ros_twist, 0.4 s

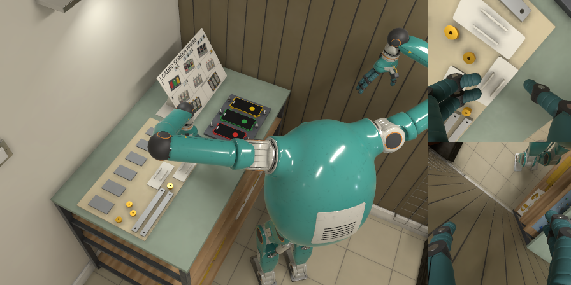R 267 -350 1153, 0 0 -100, 0 100 0, 126, tips 0 -75 146, 12 74 147, -12 74 147. L 328 434 897, 0 0 -100, -14 -99 0, 59, tips 0 44 143, 12 -32 132, -12 -32 133. Base. Camera -711 571 2262, 60 -15 -79, -23 -97 0

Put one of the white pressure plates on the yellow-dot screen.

right_twist: {linear: {x: 0.000, y: 0.000, z: 0.000}, angular: {x: 0.00, y: 0.00, z: 0.00}}
right_gripper: {position: 0.126}
right_thumb: {thumb_x: 0.000, thumb_y: 0.000, thumb_z: 0.000}
right_index: {index_x: 0.000, index_y: 0.000, index_z: 0.000}
right_middle: {middle_x: 0.000, middle_y: 0.000, middle_z: 0.000}
left_twist: {linear: {x: -0.094, y: 0.215, z: -0.036}, angular: {x: -0.01, y: -0.01, z: -0.96}}
left_gripper: {position: 0.044}
left_thumb: {thumb_x: 0.000, thumb_y: -0.022, thumb_z: -0.007}
left_index: {index_x: 0.000, index_y: 0.014, index_z: -0.010}
left_middle: {middle_x: 0.000, middle_y: 0.015, middle_z: -0.011}
cmd_vel: {linear: {x: 0.000, y: 0.000}, angular: {z: 0.000}}
